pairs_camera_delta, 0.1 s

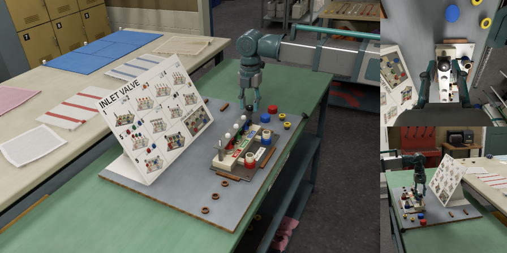R 209 -73 1146, 9 84 54, 86 21 -47, 36. Camera 709, -9 -84 -54

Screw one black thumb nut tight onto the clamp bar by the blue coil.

rotation rx=-3.6 ry=-33.4 rz=-21.7
